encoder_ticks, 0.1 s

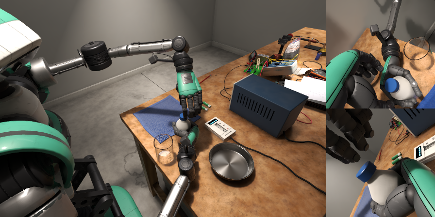R joints 13 45 -24 105 127 -22 4, 511 -101 76, 7 100 -7, 100 -7 0, 12, tips 15 24 122, 18 56 123, 5 47 121, -12 52 120, -28 67 109. L joints 101 -2 -85 47 123 -81 -67, 512 -136 169, 0 1 -100, 43 90 1, 60, tips 15 -9 124, 21 -84 126, 4 -84 125, -12 -85 122, -27 -87 109. Torso joints 242. Camera 197 -520 594, 39 66 -64, 82 -56 -9
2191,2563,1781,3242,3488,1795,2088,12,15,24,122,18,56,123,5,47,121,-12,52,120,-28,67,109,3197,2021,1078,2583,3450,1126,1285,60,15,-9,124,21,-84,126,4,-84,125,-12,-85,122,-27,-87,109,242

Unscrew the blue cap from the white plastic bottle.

2190,2559,1780,3237,3490,1792,2087,0,14,56,112,20,39,117,5,43,119,-12,46,118,-29,64,109,3197,2020,1071,2581,3456,1130,1283,60,15,-9,124,21,-84,126,4,-84,125,-12,-85,122,-27,-87,109,242
